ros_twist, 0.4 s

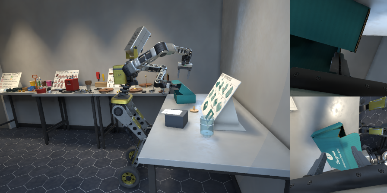R 476 -76 225, -13 17 -98, -99 7 14, 70. L 452 114 107, 98 8 -20, -9 99 -7, 2. Base. Camera 294 -1537 418, -10 97 -23, 99 9 -6

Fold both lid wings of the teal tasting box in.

right_twist: {linear: {x: -0.034, y: 0.154, z: -0.029}, angular: {x: -0.34, y: 0.30, z: 0.32}}
right_gripper: {position: 0.075}
left_twist: {linear: {x: 0.000, y: 0.000, z: 0.000}, angular: {x: 0.00, y: 0.00, z: 0.00}}
left_gripper: {position: 0.003}
cmd_vel: {linear: {x: 0.000, y: 0.000}, angular: {z: 0.000}}
